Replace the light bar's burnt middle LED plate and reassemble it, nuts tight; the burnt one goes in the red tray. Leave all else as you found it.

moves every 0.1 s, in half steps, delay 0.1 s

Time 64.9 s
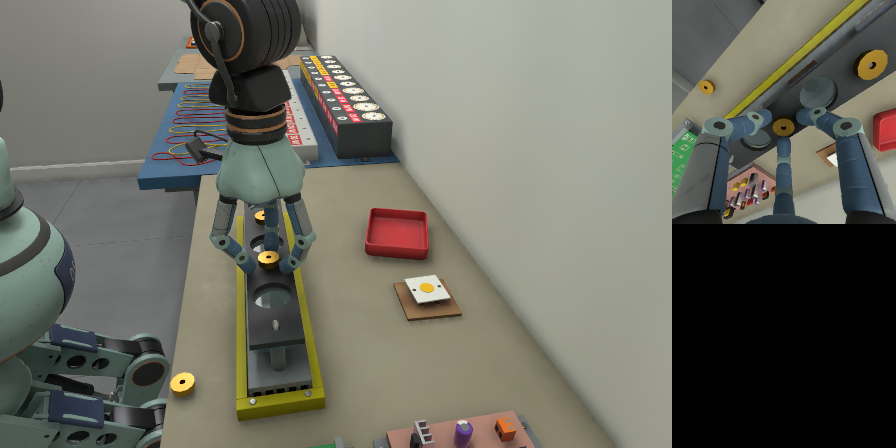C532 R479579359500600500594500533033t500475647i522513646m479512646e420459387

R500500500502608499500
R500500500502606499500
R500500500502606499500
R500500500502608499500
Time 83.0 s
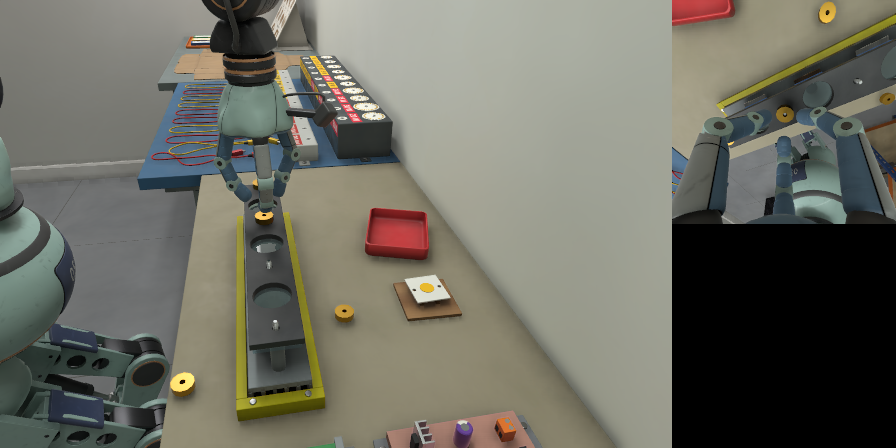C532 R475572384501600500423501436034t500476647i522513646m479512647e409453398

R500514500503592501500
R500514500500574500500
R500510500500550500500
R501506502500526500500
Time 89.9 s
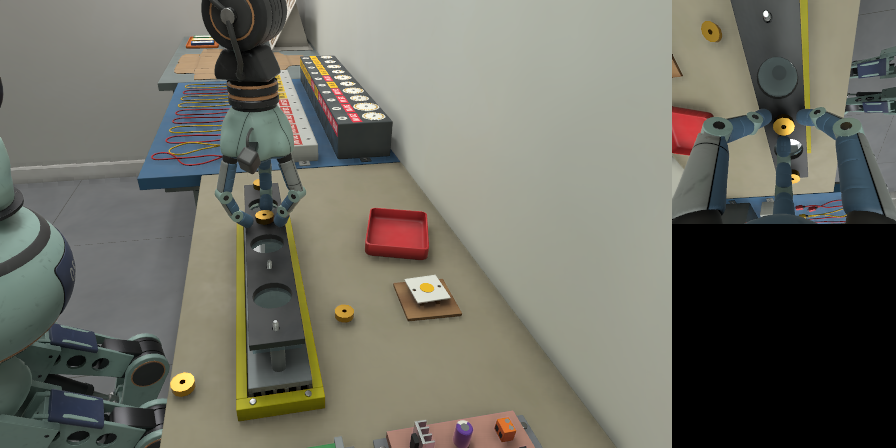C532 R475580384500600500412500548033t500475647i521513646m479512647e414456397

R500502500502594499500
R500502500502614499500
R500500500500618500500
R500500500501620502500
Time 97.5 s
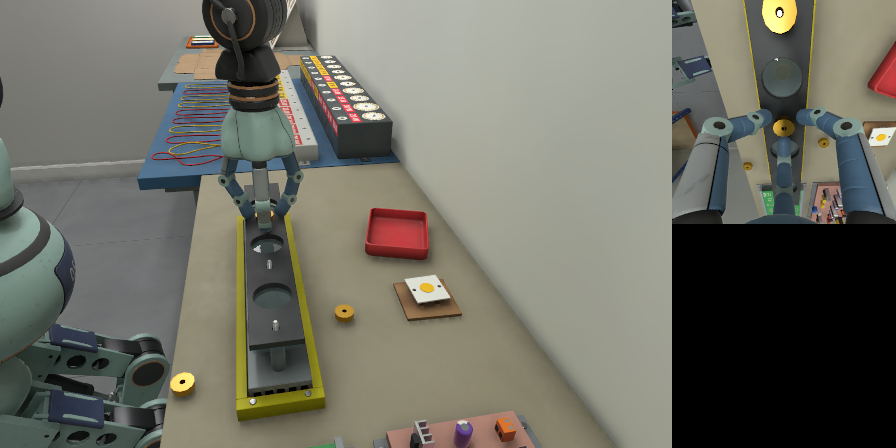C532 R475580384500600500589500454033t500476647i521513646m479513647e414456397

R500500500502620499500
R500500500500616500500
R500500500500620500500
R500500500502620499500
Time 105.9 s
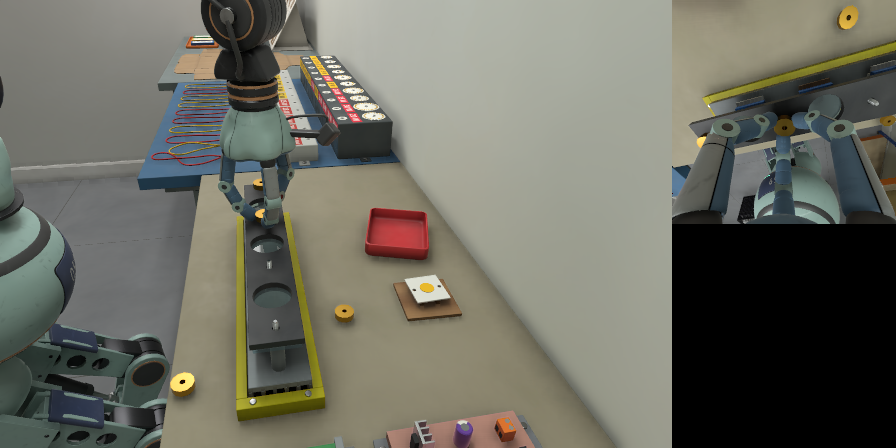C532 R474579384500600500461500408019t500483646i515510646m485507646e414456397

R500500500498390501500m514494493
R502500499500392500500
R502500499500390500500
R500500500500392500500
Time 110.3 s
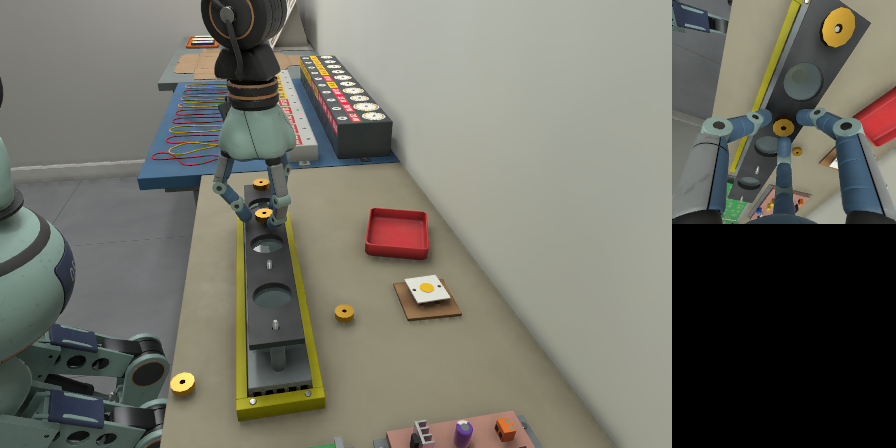C532 R475579384500600500600500490033t500475647i521513646m479512647e414455397

R500500500502602499500
R500500500500600500500
R500500500500602500500
R500500500502602499500
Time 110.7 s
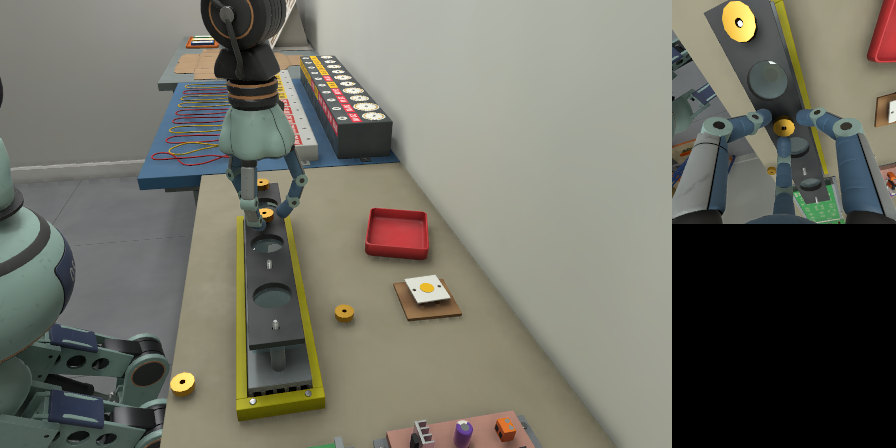C532 R475579384500600500565500424033t500475647i521513646m479512647e414455397

R500500500502604499500t500505500i497497500m504497500
R500500500500602500500
R500500500500594500500t500505500i496498500m504497500
R500500500502560499500t500505500i496498500m505498500
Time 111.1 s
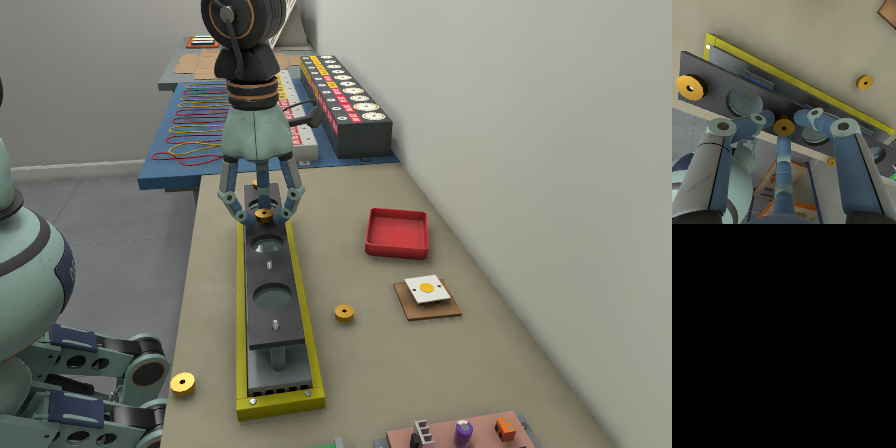C532 R475579384500600500494500400025t500480647i518510646m482510647e414455397

R500500500500514500500t500505500i496498500m505498500
R500500500500460500500t500503500i496498500m501500500
R500500500500416500500t500503498i497498498m504498497
R500502500500398500500t500507496i492495495m510494494
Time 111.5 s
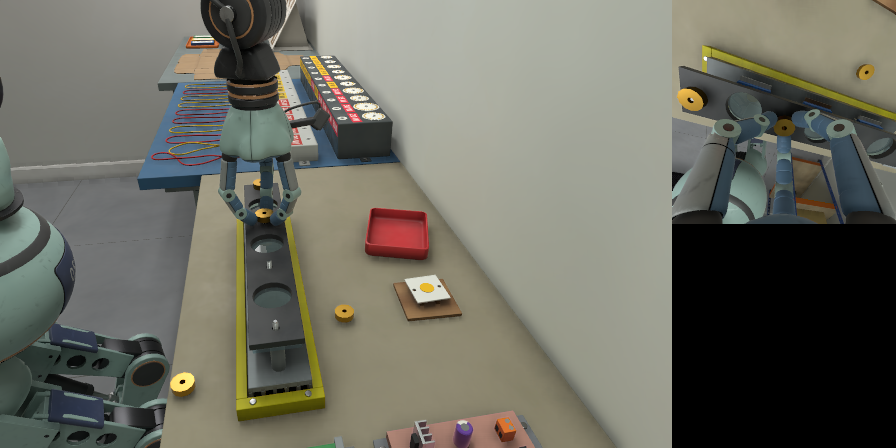C532 R475579384501600500517500401021t500482647i516510647m483510647e413455397

R500502500498394501500t500511495i488492493m515492492
R499500498498394501500t500510495i488492493
R500498500500392500500i488493494
R500500500500396500500
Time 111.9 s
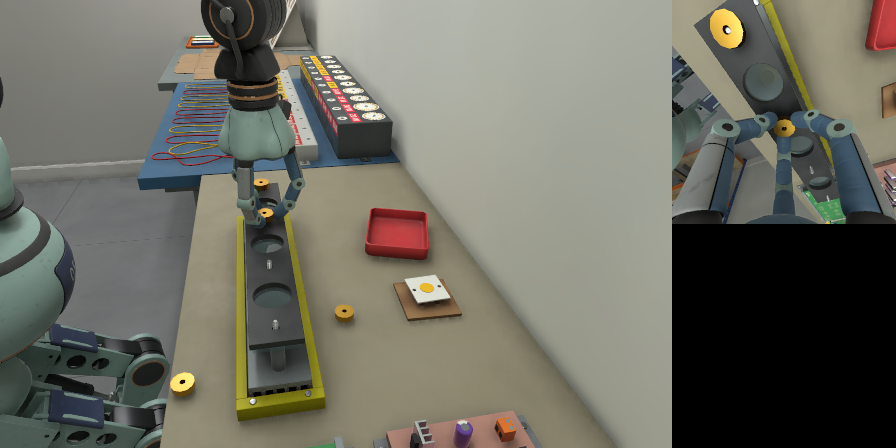C532 R475579384500600501583500444019t500483646i515508646m485509646e414456397

R500500500500394500500i488494494m513492493
R500498500498394501500
R502500499497396499500
R502500499500396500500
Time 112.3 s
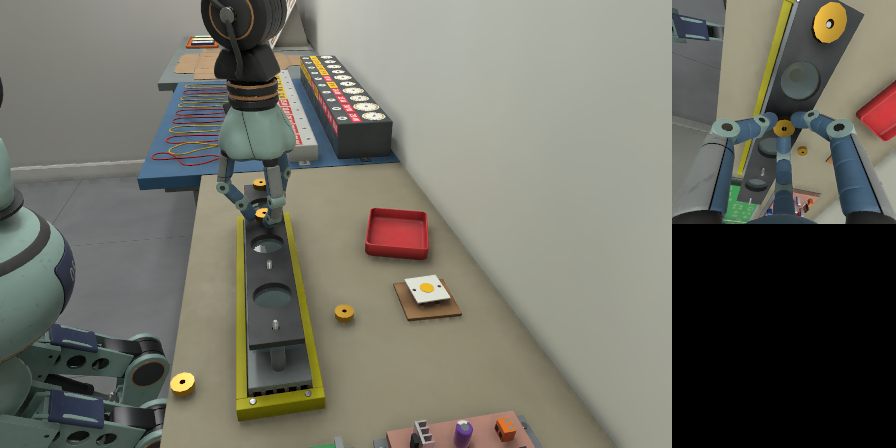C532 R475579384500600500598500520019t500483646i515509646m484508646e414456397

R500498500500396500500
R502500499500396500500
R502500499498394501500
R500500500498394501500
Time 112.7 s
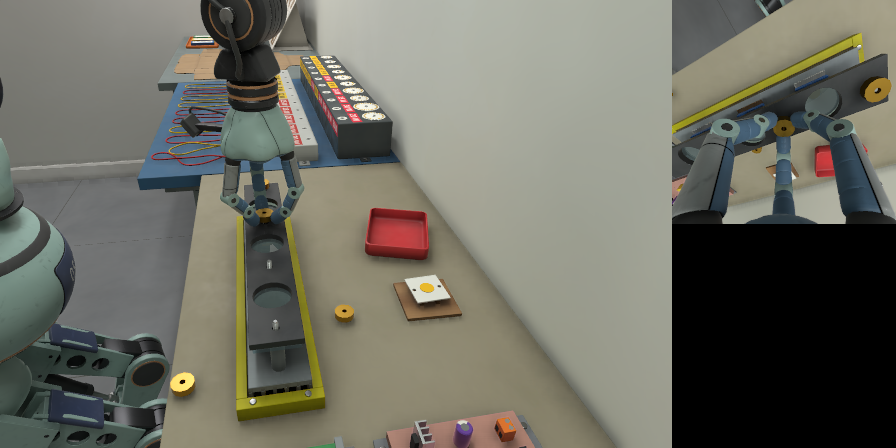C532 R475579384500600500555500584019t500483646i515509646m484508646e414456397

R501500502499394498500
R501500502500392500500
R501500502498394501500
R501500502498396501500
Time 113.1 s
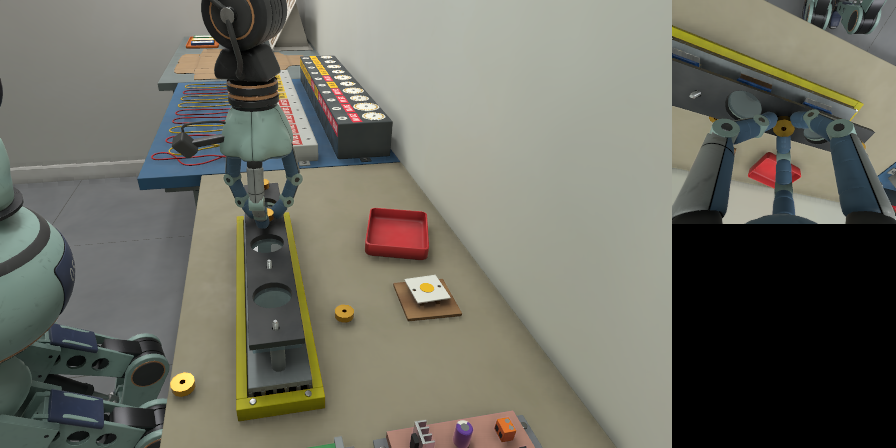C532 R475579384499600500478500598019t500483646i515508646m484508646e414456397

R500500500500394500500
R500500500500394500500
R500500500500400500500
R501500502500440500500
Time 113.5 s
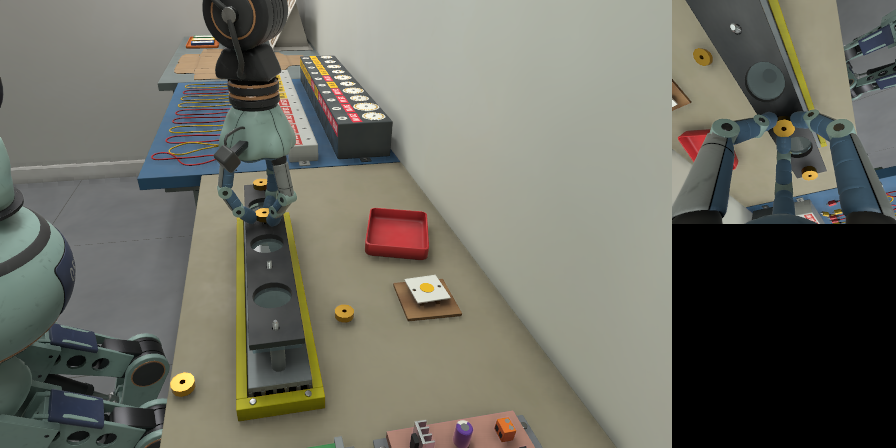C532 R475579384500600500416500554019t500483646i515508646m485509646e414456397

R500500500500478500500
hold
hold
R500496500t500512495i486494493m515491492
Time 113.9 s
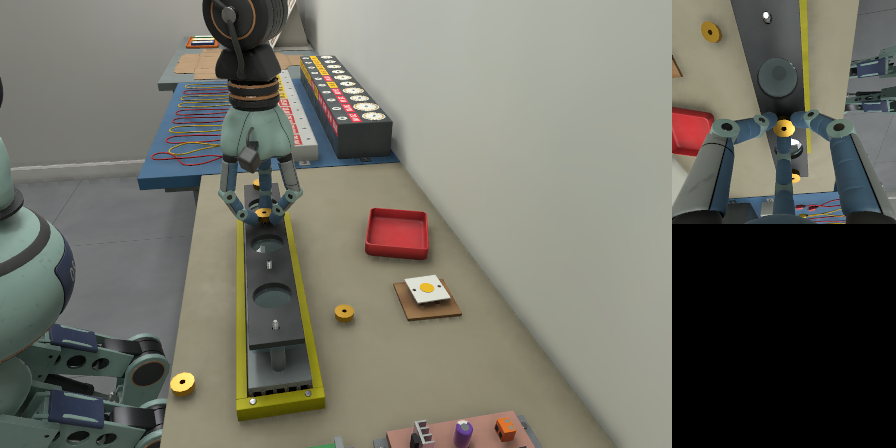C532 R475579384500600500411500546019t500483646i515508646m485509646e414456397

R500494500t500513494i485493492m516490491
Ri484493492m517490491
R501498502
hold
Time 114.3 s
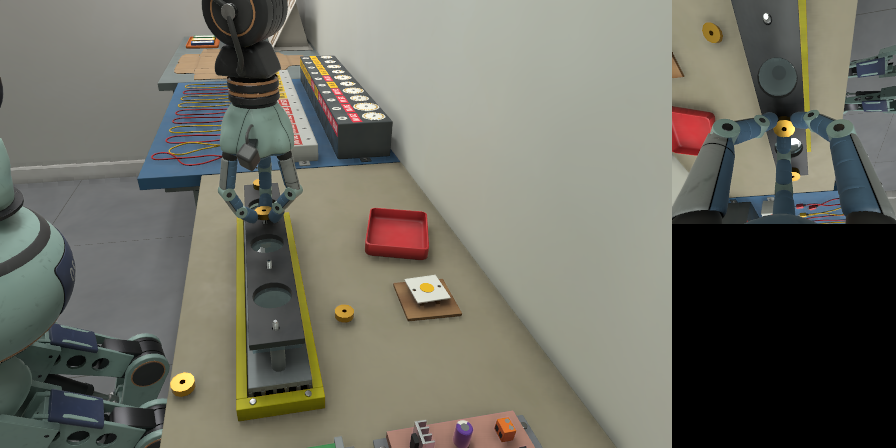C532 R475578384500600500411500546019t500483646i515509646m484509646e413455397

Rm517490490
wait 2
R500490500500496500500
R500480500500494500500
R503476501
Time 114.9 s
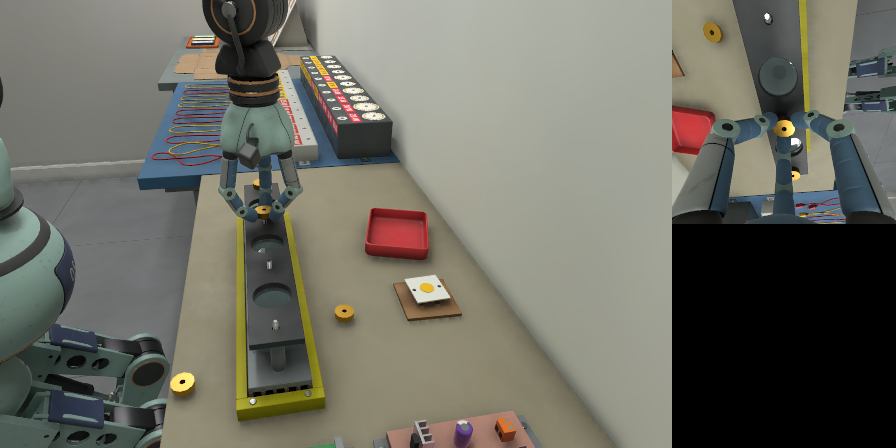C532 R475577384500600500410500545019t500483646i515509646m484509646e412455397

R509476504500498500500
R530486510500496500500
R551496517500492500500
R570512523500490500500
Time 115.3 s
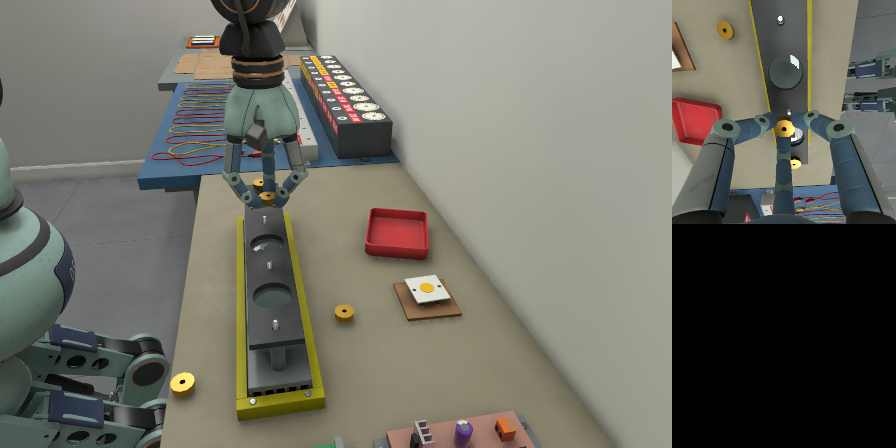C532 R479573386500600500409500542019t500483646i515509646m484509646e414456398

R580528524500492500500
R572552522500494500500
R554570517
R532574510
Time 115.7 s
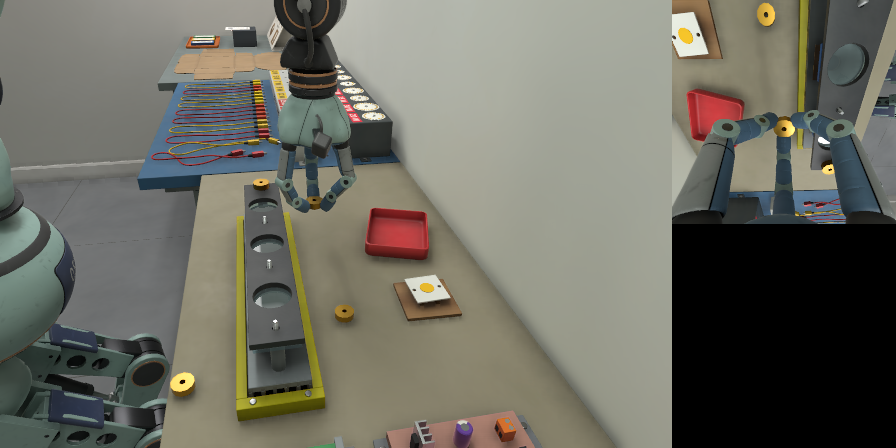C532 R493579390499600500407499537019t500483646i515509646m484509646e426463398

R513568504501500497500
R505558502
R500550500
R500540500
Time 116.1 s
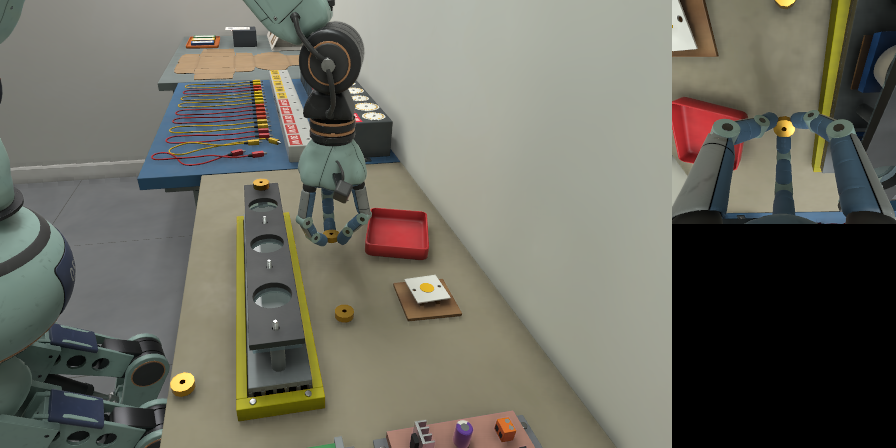C532 R498595392499600500407500537019t500483646i515509646m484509646e437472398

R500530500
R500520500
R498512501
hold
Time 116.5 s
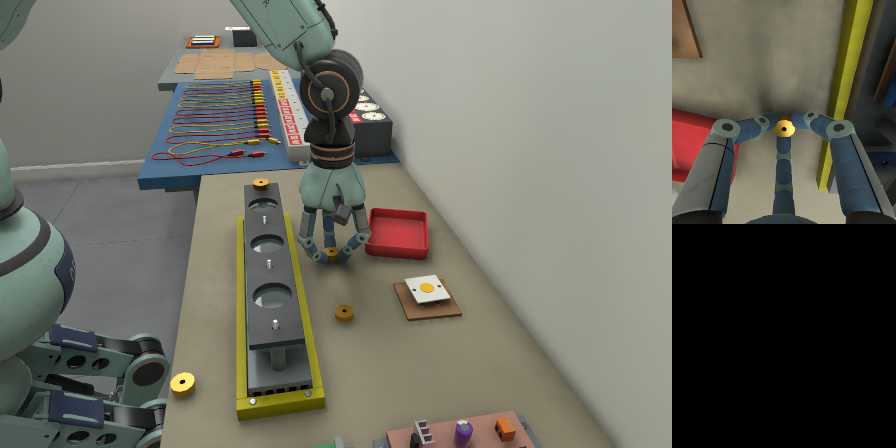C532 R498601392500600500407500537019t500483646i515509646m484509646e439475398

R500502500
hold
hold
Rt500510496i488494494m513492493
Rt500503499i496498498m505497498
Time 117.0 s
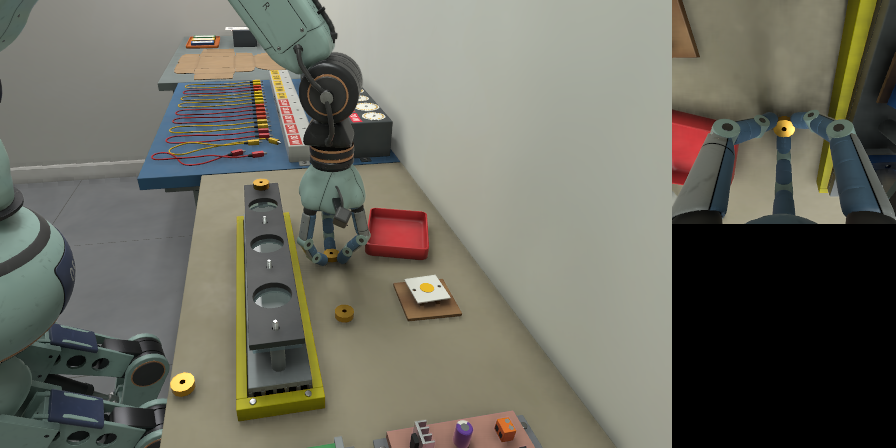C532 R498602392500600500407500537019t500483646i515509646m484509646e439475398

Rt500499500i501501500m499500500
Rt500497500i503502500m497502500
Rt500495500i504502500m496503500
Rt500492500i507504500m493504500
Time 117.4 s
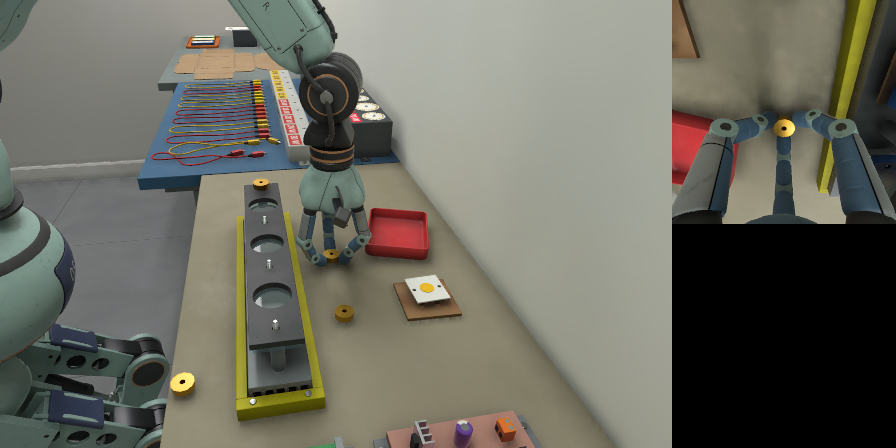C532 R498602392500600500407500537024t500480646i518510646m482510646e439475398

Rt500491500i505503500m492505500
Rt500492500i503502501m493504501
Rt500495500m495503501
Rt500499500m498501500
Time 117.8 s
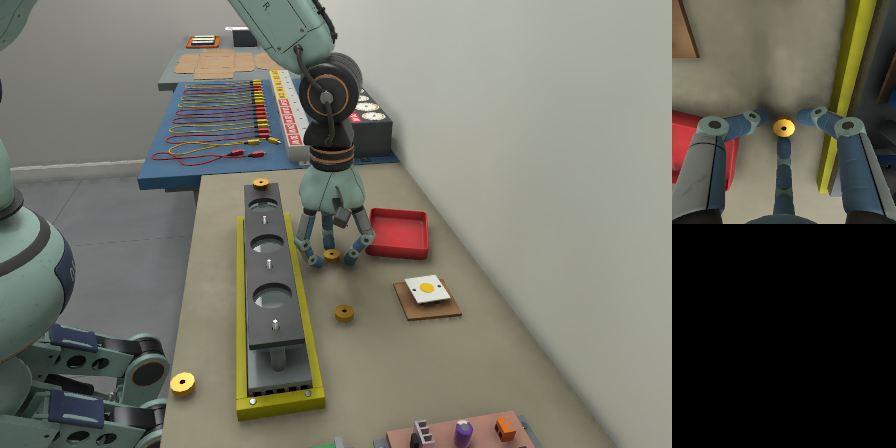C532 R498602392500600500407500537039t500470646i522513646m476514646e439475398

Rt500508498i493496497m508496497
Rt500514496i486492494m515491494
Rt500515495i484491492m517490493
R500498500t500496502i507504503m495503503
R500490500t500492503i511506504m491505504
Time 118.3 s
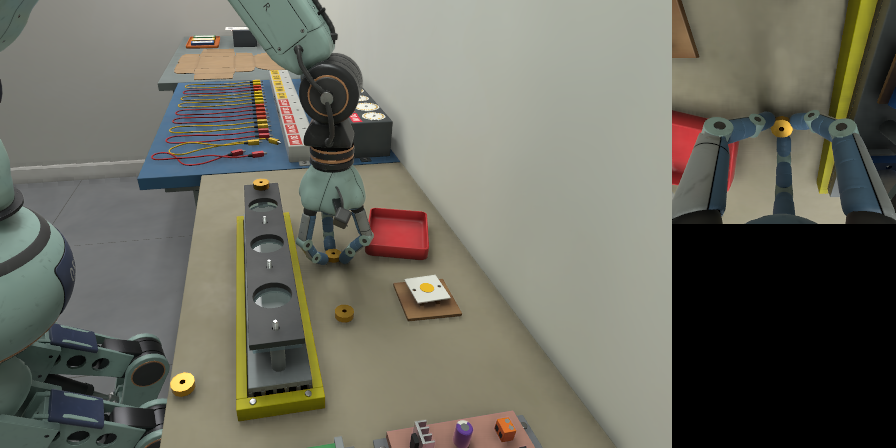C532 R498602392500600500407500537020t500480644i514508643m484509643e439475398

R500478500t500491503i512507504m490506504
R500458500t500497501i505503501m496503501
R500438500i500501500m499500500
R497422499500502500500i498499500m501499500
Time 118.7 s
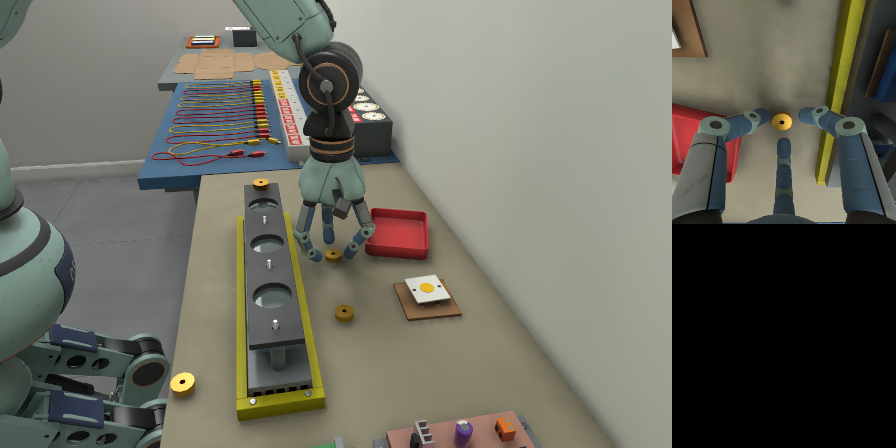C532 R498597392500600500407500537041t500472647i525514647m476514647e437472398

R493412504500512500500t500501500m501499500
R478416514500540500500
R460426527501570502500i499499500m501499500
R439454543501592502500t500505499i494497498m506497498
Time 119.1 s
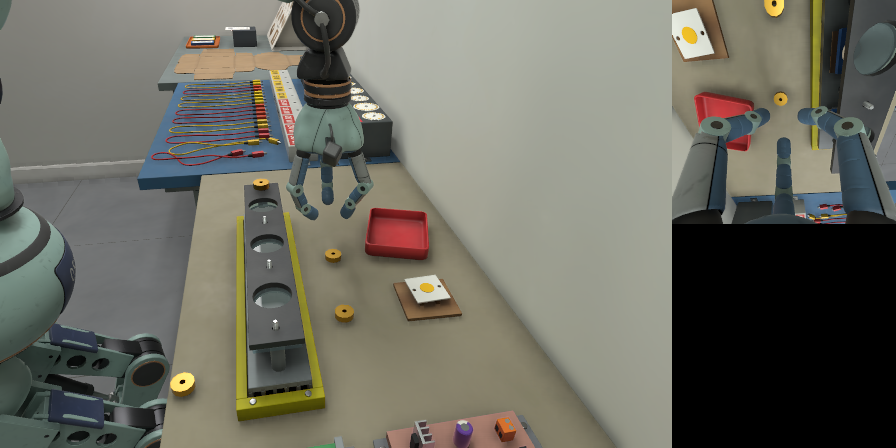C532 R496579393500600500413500549038t500473647i523513647m476513647e426463399

R422480554501608502500t500501500i499499500m501500500
R417494554503612501500t500506498i493496497m507496497
R423500551503612501500t500499501i502501501m499501501
R440502540501610502500i502501501
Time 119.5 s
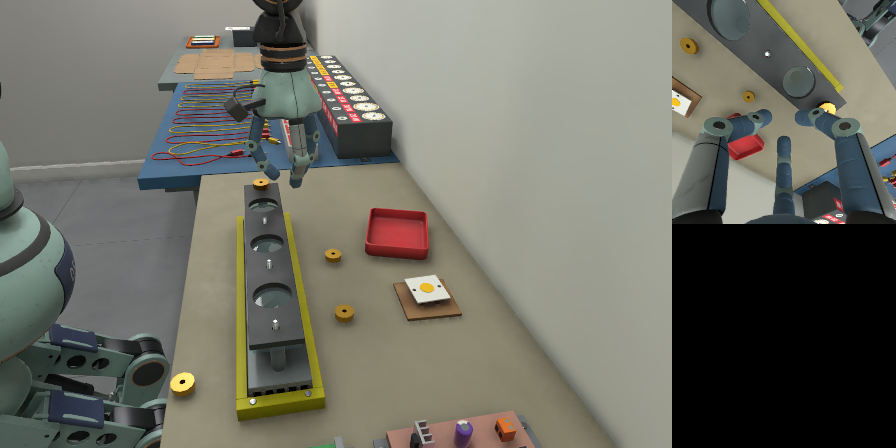C532 R478572405500600500481500598028t500477646i518510645m481511645e409454403

R456500529501612502500t500498501
R477500516503612501500
R492502506503610501500
R498502501503612501500
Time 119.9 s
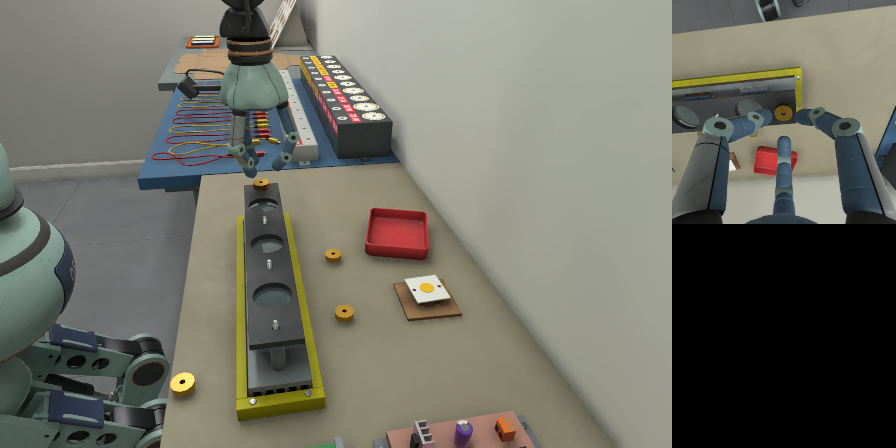C532 R470572410500600500561500579033t500476647i521512647m479512647e405452404

R500500500503610501500
R500498500500614500500
R500500500500612500500
R500500500502610499500
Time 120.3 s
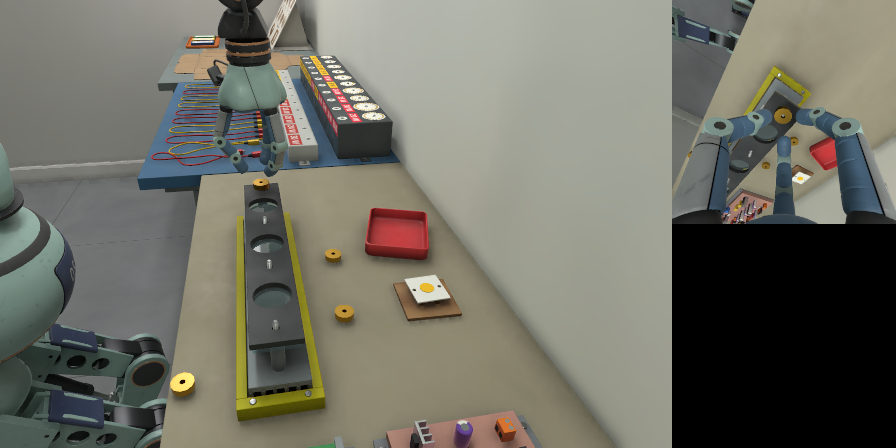C532 R470572410500600500600500507033t500476647i521512647m479512647e404452404

R500500500502610499500
R500500500503612501500
R500500500503610501500
R500500500500612500500
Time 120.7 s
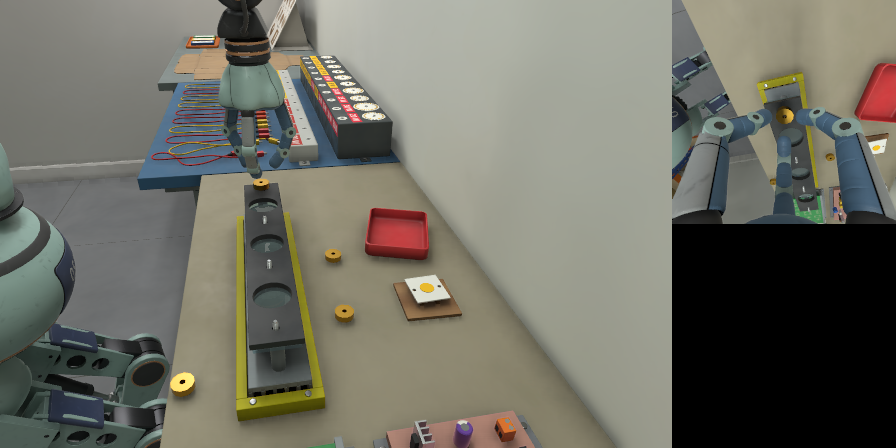C532 R470572410500600501572500431033t500476647i521512647m479512647e404452403

R500500500500614500500
R500500500500612500500
R500500500500610500500
R500500500502610499500
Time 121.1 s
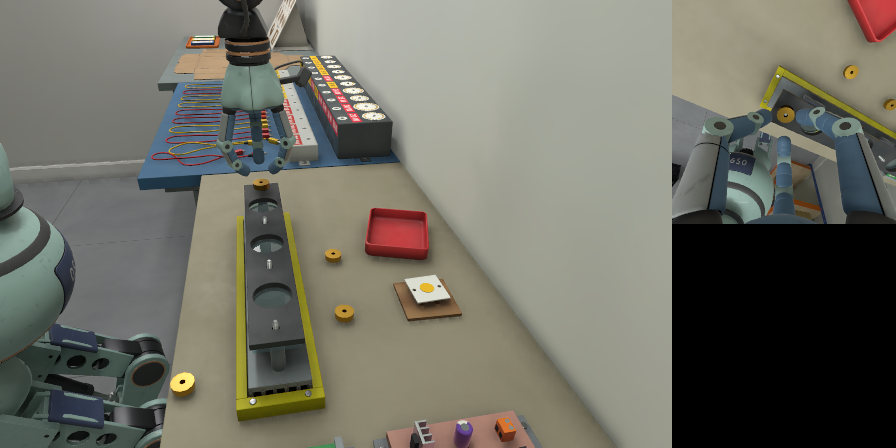C532 R470572410500600500505500400033t500476647i521512647m479512647e405452404

R500502500502612499500
R500506500500612500500
R500512500500606500500
R500512500500584500500
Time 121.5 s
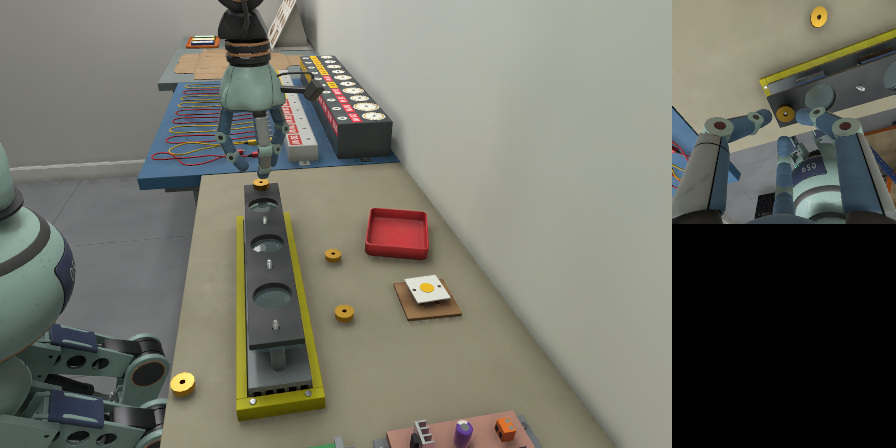C532 R470573410500600500422500437033t500476647i521512647m479512647e405452404

R500510500500556500500
R500506500500530500500
hold
hold
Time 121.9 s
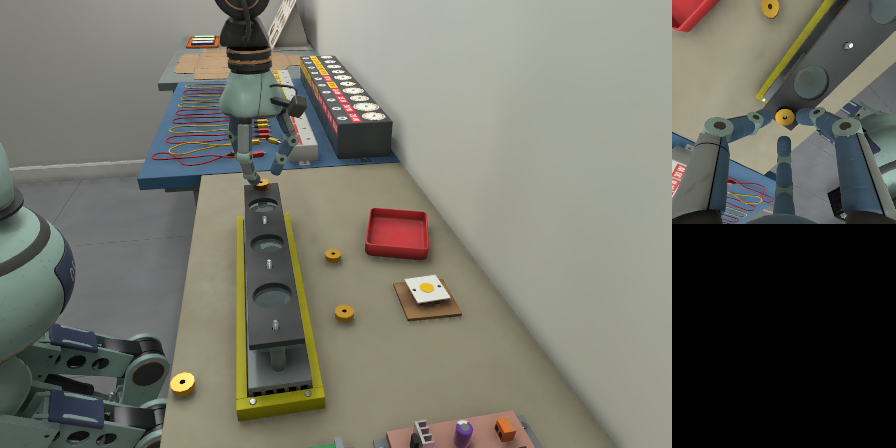C532 R470575410500600499405500469033t500476647i521512647m479512647e406453404

hold
hold
R501508497502500499500
R503516496
R501518497
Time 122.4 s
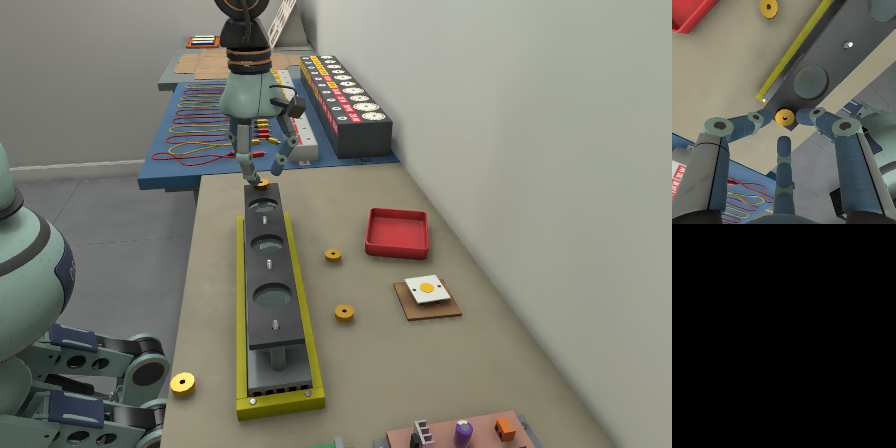C532 R470576410500600500405500469033t500476647i521512647m479512647e408453404

R500516500
R500514500
R500508500t500505500i495497500m505497500
hold
